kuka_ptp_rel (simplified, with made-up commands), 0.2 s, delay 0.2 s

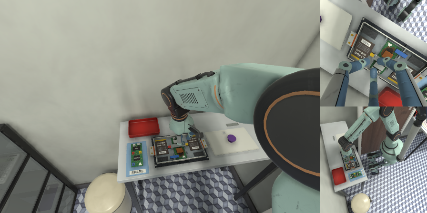R joints -24 18 100 -20 56 -67, 442 145 859, 5 -20 -98, -23 95 -21, 20, tips 0 -18 146, 16 9 147, -16 9 147. Torso joints 134. Base. Camera 68 217 1390, 73 6 -68, 8 -100 0

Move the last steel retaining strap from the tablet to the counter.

PTP_REL {A1 0.13, A2 0.56, A3 0.59, A4 -0.31, A5 -1.12, A6 0.39}
GRIP(20.2)
